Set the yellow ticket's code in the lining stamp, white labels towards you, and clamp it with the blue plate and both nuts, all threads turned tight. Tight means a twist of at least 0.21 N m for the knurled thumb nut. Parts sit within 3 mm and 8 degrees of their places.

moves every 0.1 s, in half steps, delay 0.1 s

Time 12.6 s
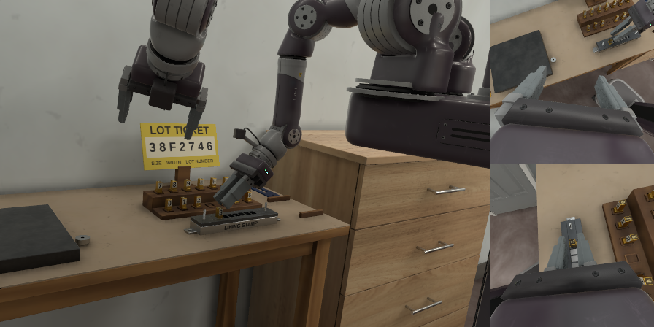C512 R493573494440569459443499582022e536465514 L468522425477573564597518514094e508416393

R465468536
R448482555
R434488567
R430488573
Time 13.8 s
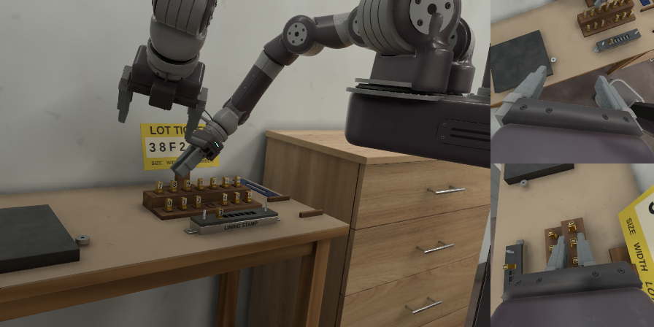C512 R461566526440569459443500582022e535474526 L468522425477573564597518514094e508416393

R502498499
hold
R501502498
R499510496
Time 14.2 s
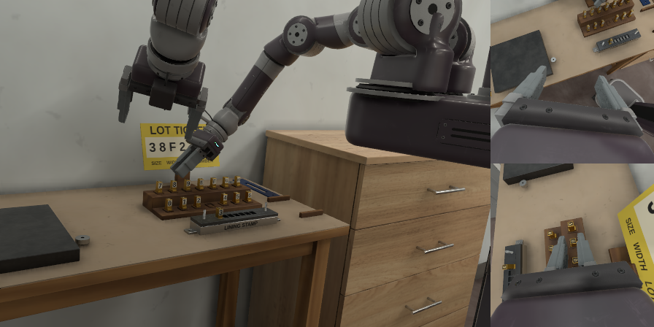C512 R461566526440569459444499583022e535474526 L468522425477573564597518514094e508416393

R499518496
R499524498
R499524498
R502518499
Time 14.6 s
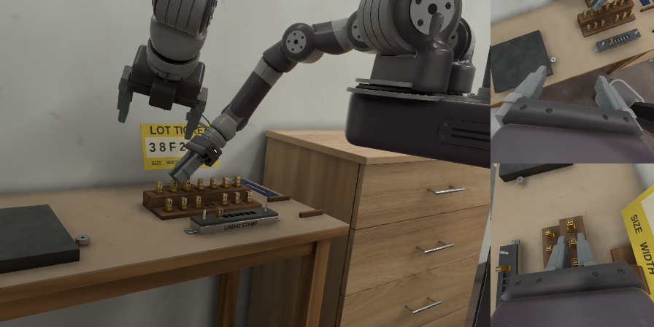C512 R460571525440569459443499582022e535478526 L468522425477573564597518514094e508416393

R502510499
hold
hold
hold
R502498501501500502478
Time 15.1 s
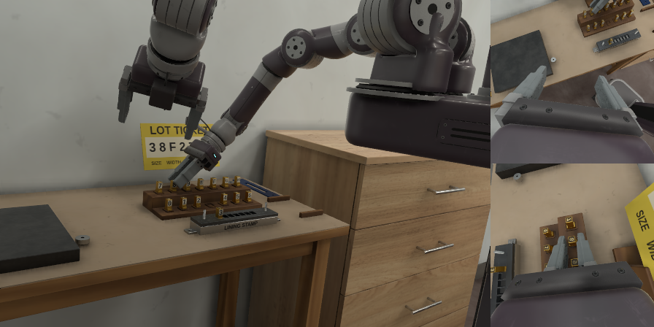C512 R460573525440569459444499583022e535481525 L468522425477573564597518514094e508416393

hold
hold
R504498499
hold
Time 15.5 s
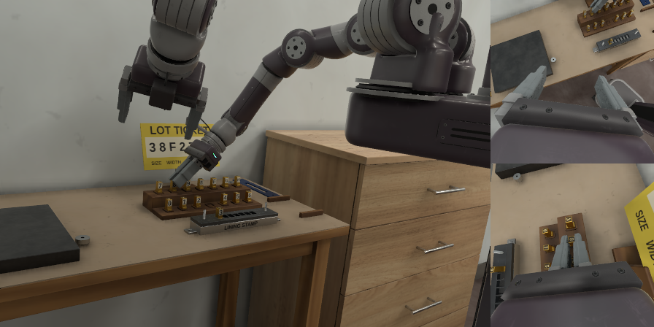C512 R460573525439568460443499582012e535482525 L468522425477573564597518514094e508416393

hold
R502498499
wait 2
R502484499
R505472496
R518470484
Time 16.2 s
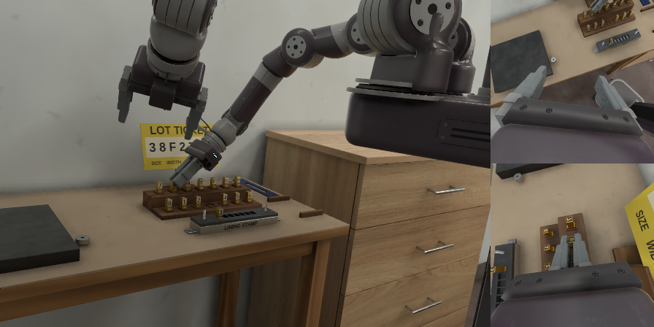C512 R460572525439568460444499583012e535480525 L468522425477573564597518514094e508416393

R533474471
R555482454
R572492441498498499500
R581498434
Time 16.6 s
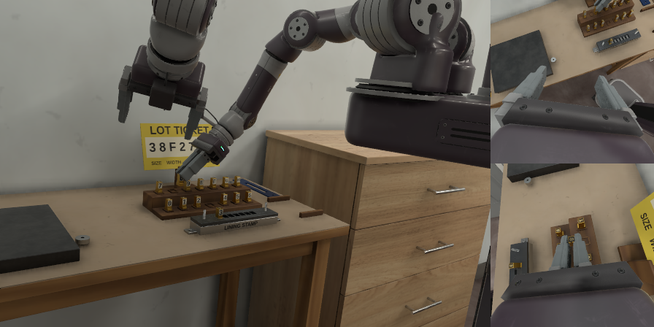C512 R467567520439568460444498583012e536469524 L468522425477573564597518514094e508416393

R583502436e505468488 Le500500500
R584506438
R580508441
R568512442
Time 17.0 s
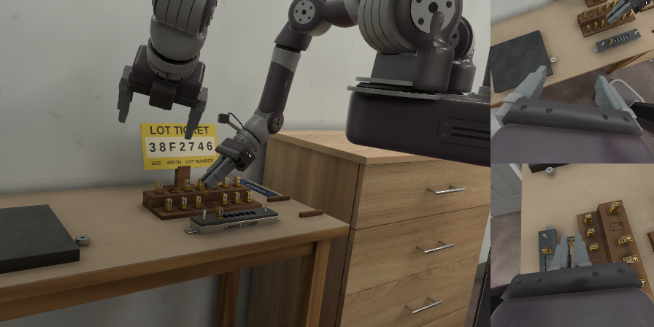C512 R484568506440569460444499583012e537462521 L468522425477573564597518514094e508416393

R552516449
R533522465
R516524483
R507518494
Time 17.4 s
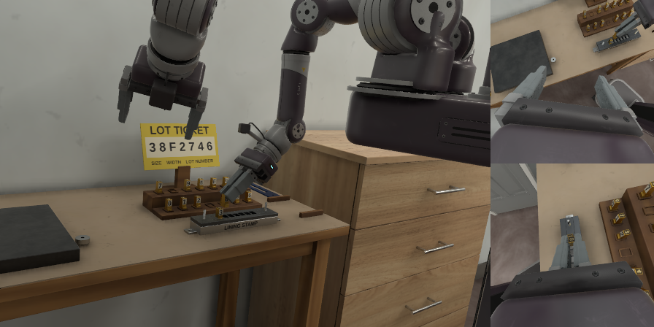C512 R496572496440569460443499582012e538463517 L468522425477573564597518514094e508416393

R504508499
R502502501
hold
hold
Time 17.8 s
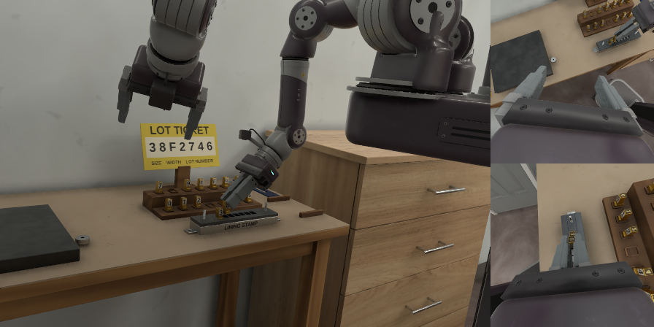C512 R496575495440569459443499582012e537466517 L468522425477573564597518514094e508416393

hold
R501500502
R501504502
R501510502
R502512501
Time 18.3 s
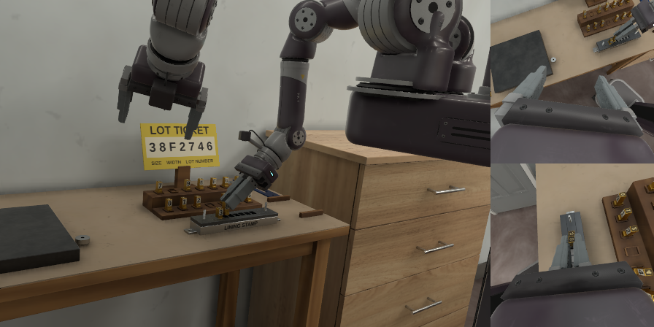C512 R496576496440569459443499582012e537466517 L468522425477573564597518514094e508416393

R502512499501500502500
R502512499
hold
hold
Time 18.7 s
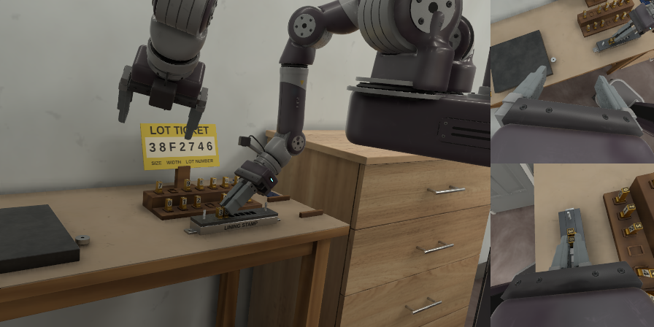C512 R496579496440568459443499582012e537470517 L468522425477573564597518514094e508416393

hold
R502498499500500500510
hold
hold
hold
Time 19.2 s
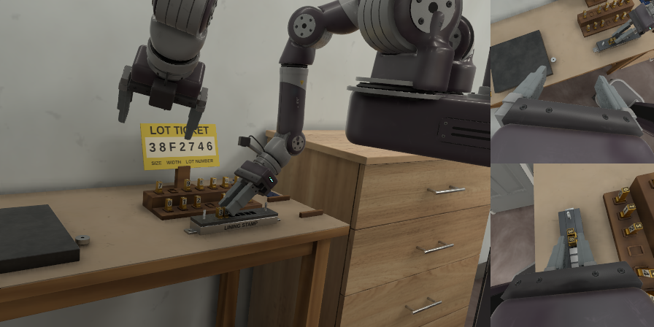C512 R496578496440569459443499582022e537470517 L468522425477573564597518514094e508416393

R502496501
R502484501
R502466501499500498500
R502452506
R500446515501500498500
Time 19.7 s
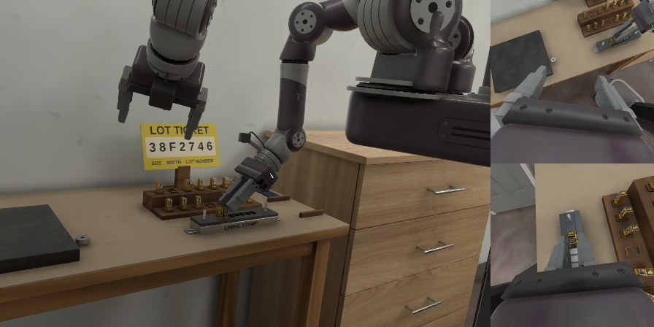C512 R496575496440569459443499582022e537466517 L468522425477573564597518514094e508416393

R495460541
R489478570
R487488591
R487490604
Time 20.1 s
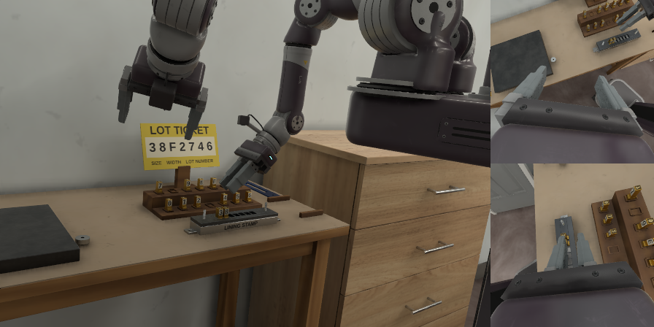C512 R495567504441570460443499582022e540458522 L468522425477573564597518514094e508416393

R486490606
R485490605
R483494599
R479500592
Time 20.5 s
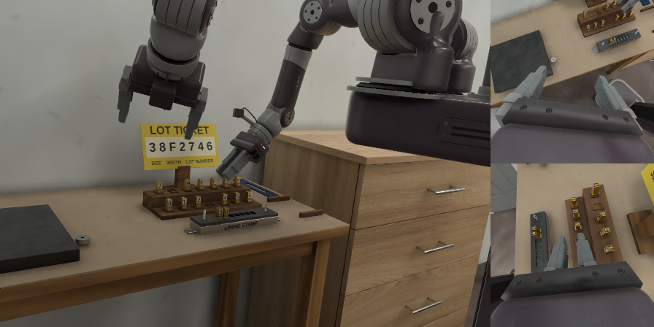C512 R491565527441570459443500582022e546460534 L468522425477573564597518514094e508416393

R481506568
R483510541
R490506515
hold
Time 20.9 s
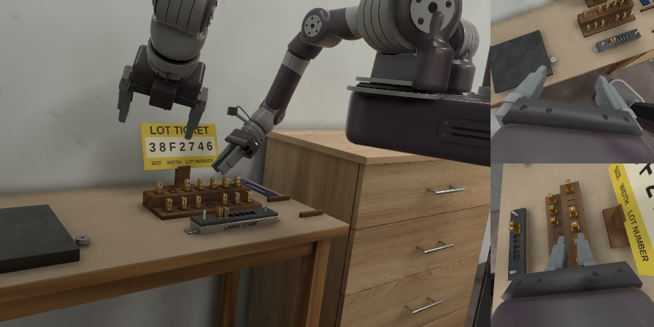C512 R486566542441570459443500582022e548467540 L468522425477574564597518514094e508416393

hold
hold
R500506500
R498514499
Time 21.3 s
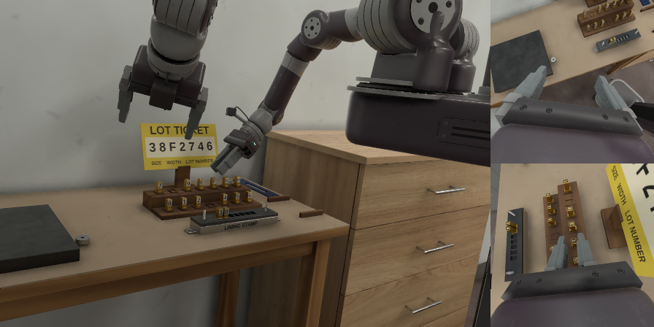C512 R486566543441570460443500582022e548468540 L469522425477573564597518514094e508416393

R498522499
R498524499502500499500
R500520500
R502514499
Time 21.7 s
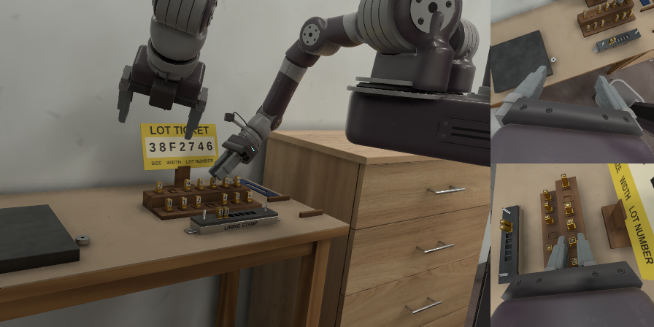C512 R485571543441570460443500582022e547473540 L468522425477573564597518514094e508416393

R504508499
hold
hold
R502498499500500500478
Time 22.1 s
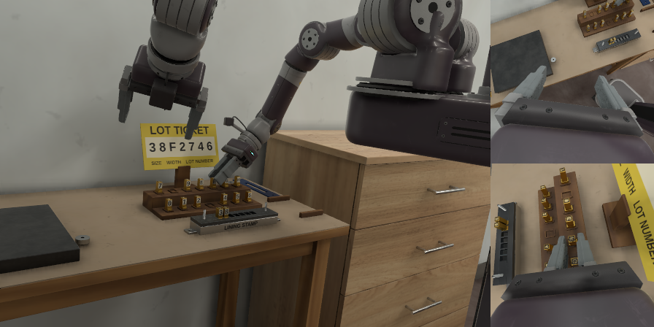C512 R485573543441570460443499582022e547475540 L468522425477573564597518514094e508416393

hold
hold
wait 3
R502484499
R503470495
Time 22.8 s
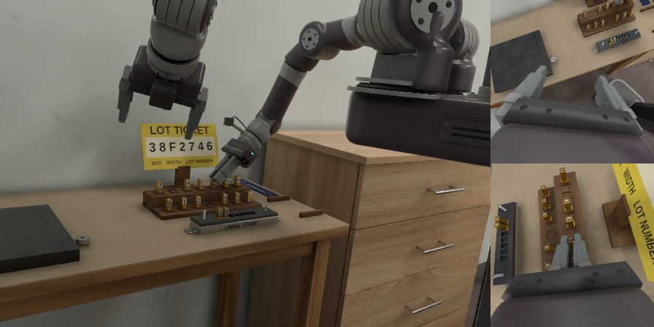C512 R485573543441570460443499582012e547475540 L468522425477573564597518514094e508416393

R508468479
R517474458
R524482432
R528492412
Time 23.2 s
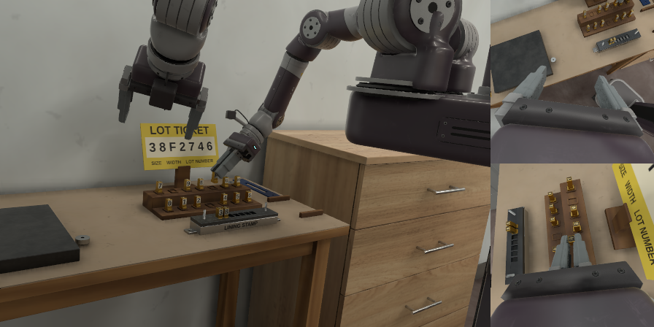C512 R487568538441570460444499583012e547467538 L468522425477573564597518514094e508416393

R527500402
R526502398
R527504400
R528506404
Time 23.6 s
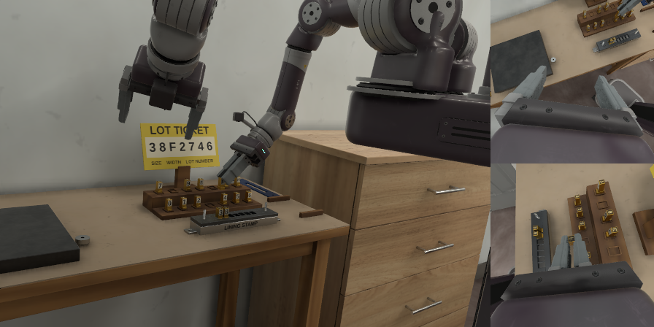C512 R492567518441571461444499583012e543460529 L468522425477573564597518514094e508416393

R529512416e478504461 Le502500499
R530516433
R522520460
R511524482
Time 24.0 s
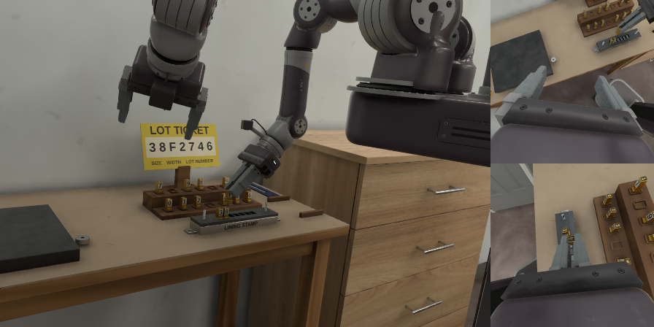C512 R498570500441571461443499582012e539460520 L468522425477573564597518514094e508416393

R505518494
R504508499
hold
hold
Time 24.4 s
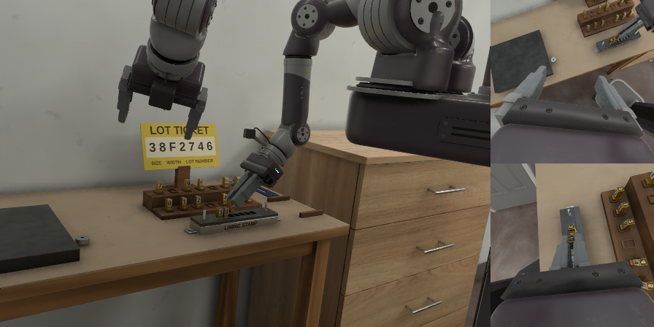C512 R499574498441570460443499582012e539464519 L468522425477573564597518514094e508416393

hold
R501502502
R501508502
R502512501
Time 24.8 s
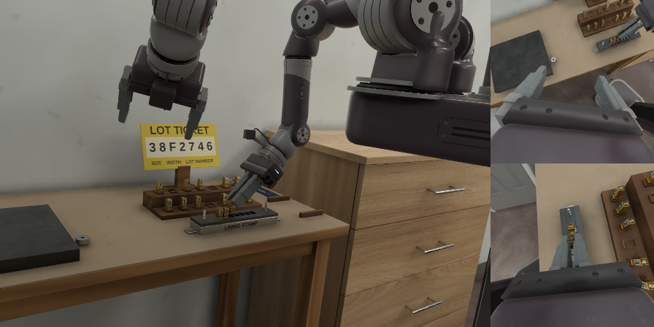C512 R499575498441570460443499582012e538465519 L468522425477573564597518514094e508416393

R502512501
R502512501
R502512499
hold
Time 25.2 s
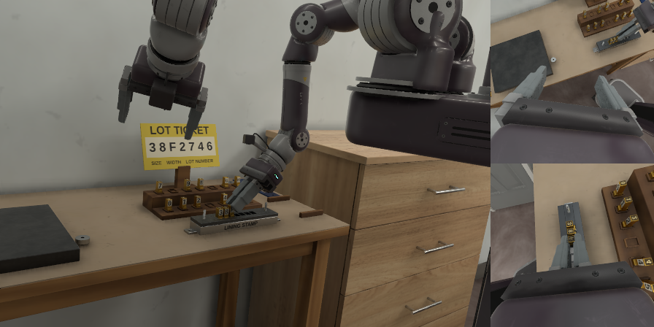C512 R499578498441570460443499582012e538468520 L468522425477573564597518514094e508416393

hold
hold
R502500499501500502510
hold
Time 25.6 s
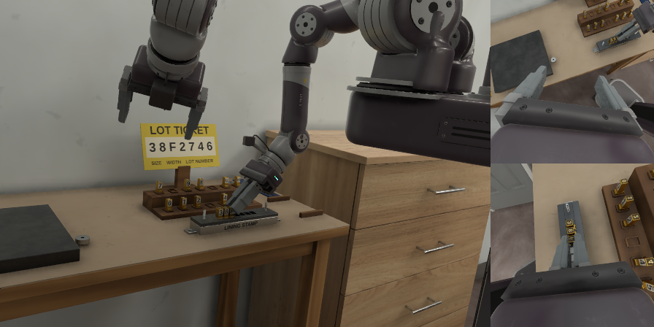C512 R499579498441570460443499582014e538469520 L468522425477573564597518514094e508416393

hold
hold
R501488502498500501500
R500470500495500504500
R497460503496500507500
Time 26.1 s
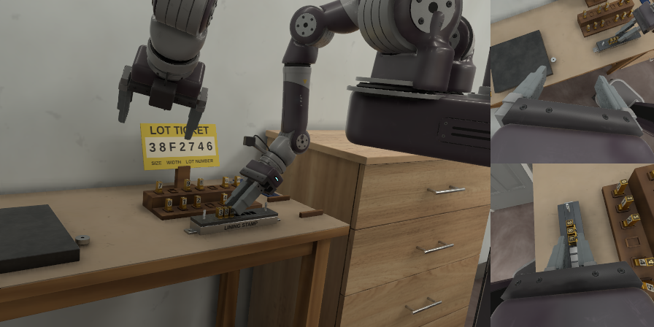C512 R499578498441570460443499582022e538468520 L468522425477573564597518514094e508416393

R487458512496500507500
R467468531495500506500
R443484554
R431498569
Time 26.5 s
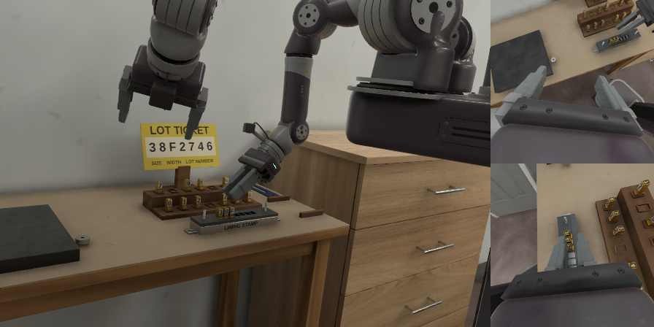C512 R495570501437566458443499582022e540463522 L469522425477573564597518514094e508416393

R428506574
R440512566
R464516546
R483514528
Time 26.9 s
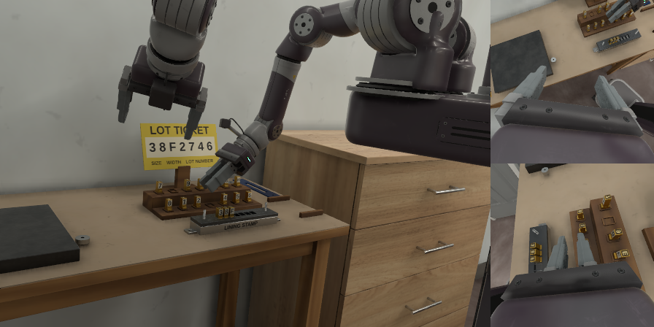C512 R480571516438565457443500582022e539469527 L468522425477574564597518514094e508416393

R495504510
hold
R502498499
R502500499
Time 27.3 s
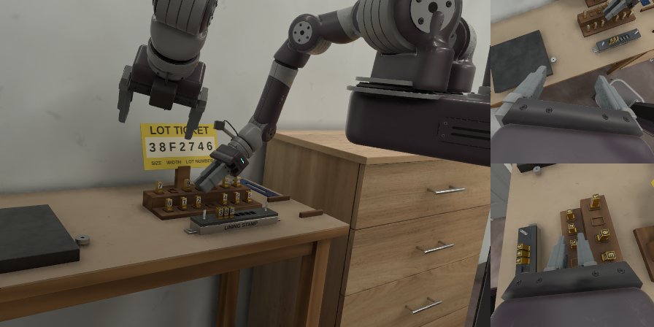C512 R478573519437565457443499582022e539472528 L468522425477573564597518514094e508416393

R502504499
R501512498502500499500
R499520498
R500524500
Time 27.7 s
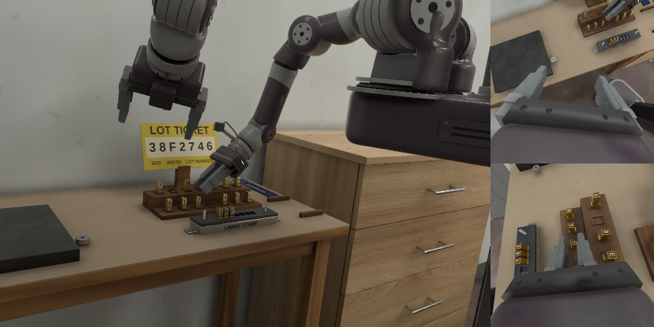C512 R478574519437565458443499582022e539474528 L468522425477573564597518514094e508416393

R502524499
R502520499
R502510499
R502502501
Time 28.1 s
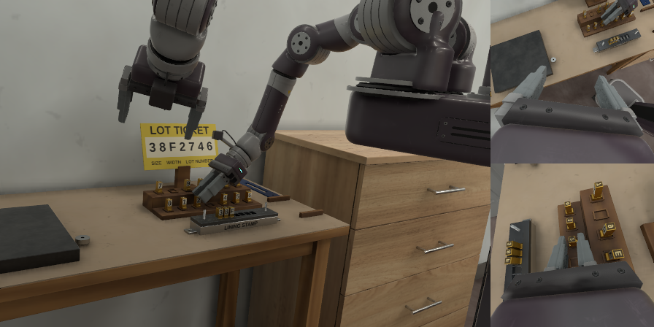C512 R477580519438566458443499582022e539479528 L468522425477573564597518514094e508416393

hold
R502498499500500500478
hold
hold
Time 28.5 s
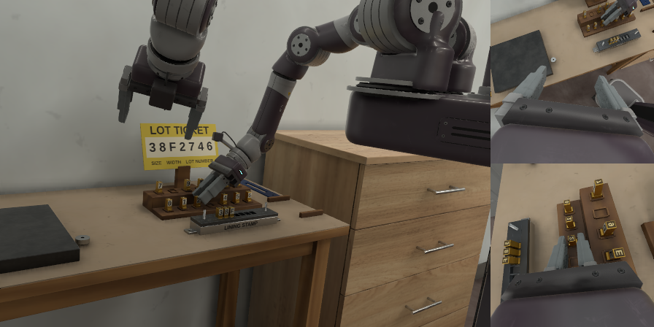C512 R477580519437566458443499582020e539480528 L468522425477573564597518514094e508416393

hold
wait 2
R502486499
R504472499
R512460490
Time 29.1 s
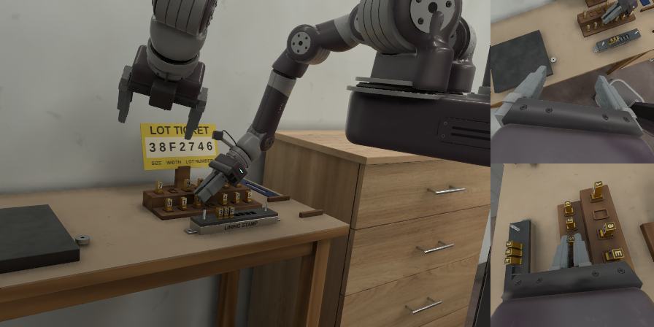C512 R477579519437566458443499582012e539479528 L468522425477573564597518514094e508416393

R524456476
R545458462
R565466452
R581480449
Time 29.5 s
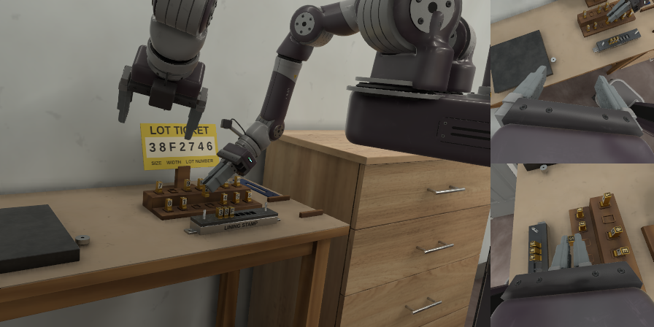C512 R484570513437566459444498583012e539468526 L468522425477573564597518514094e508416393

R584494452
R572506454
R554516457
R531522470
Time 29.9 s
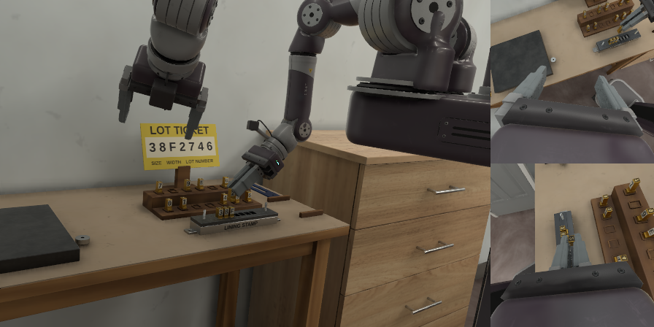C512 R500570503437566458444499583012e542462525 L469522425477573564597518514094e508416393

R516522485
R505516496
R502510499
hold
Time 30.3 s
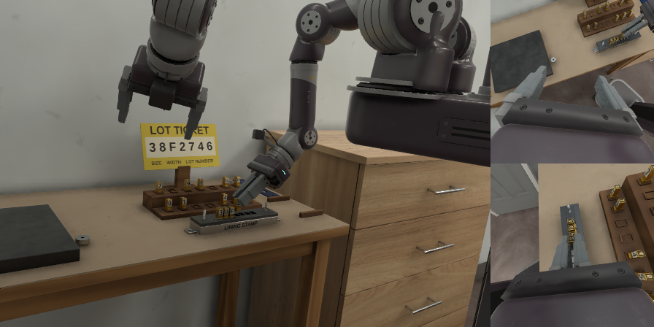C512 R503574500438566458443499582012e542467524 L468522425477573564597518514094e508416393

hold
hold
R502502501
R502506501
R502508501
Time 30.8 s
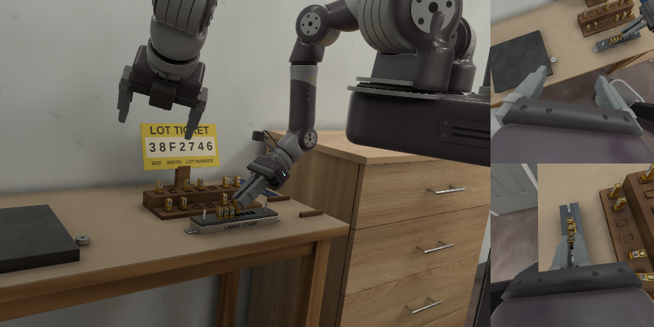C512 R503575500438566458443499582012e542468524 L468522425477573564597518514094e508416393

R504512501
R502514501
R502512499
R502506499
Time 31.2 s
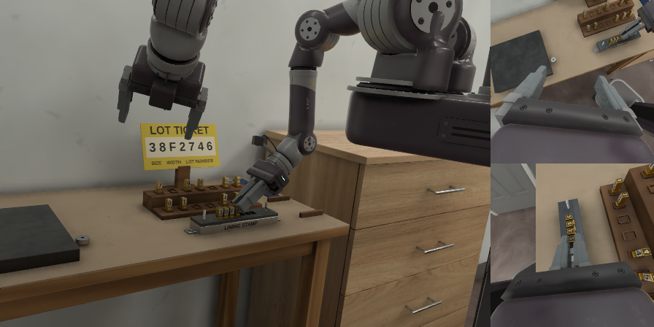C512 R503578501438566458443499582012e542470524 L468522425477573564597518514094e508416393

hold
hold
R502498499500500500510
hold
hold
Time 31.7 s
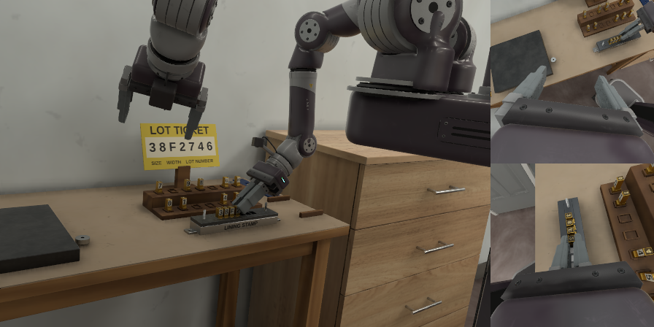C512 R503579501438566458443499582013e542471524 L468522425477573564597518514094e508416393

hold
R502496501
R502484501
R502470499
R500454500498500501500
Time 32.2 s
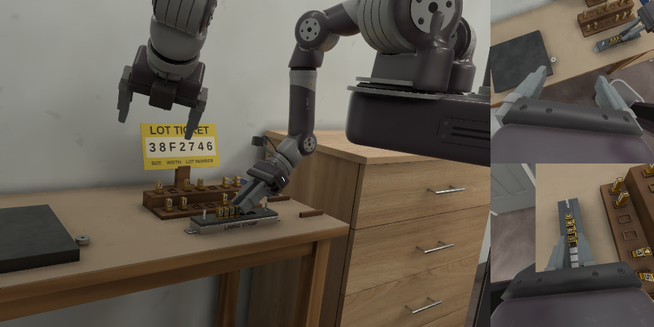C512 R503577501438566458443499582022e542470524 L468522425477573564597518514094e508416393

R492446502
R470458511
R445476518
R424488525
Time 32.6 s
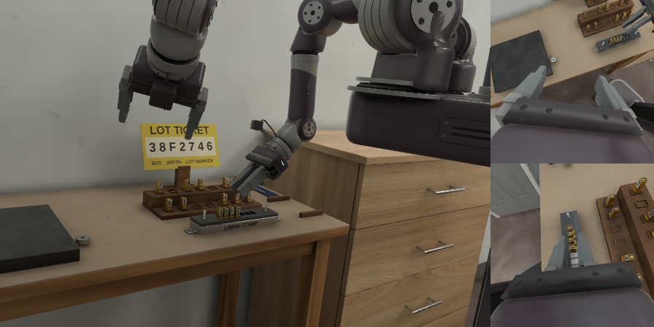C512 R500568502437566458444499583022e542461523 L469522425477573564597518514094e508416393

R411490531
R410490533
R408490534501500502500
R408490534
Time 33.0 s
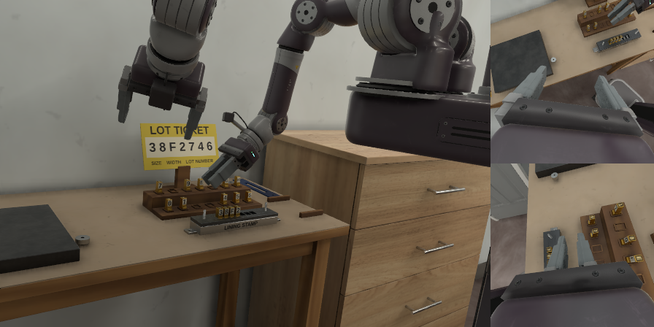C512 R481566507438565457443500582022e538462522 L468522425477573564597518514094e508416393

R408490534
R413496538
R423502542
R448506536
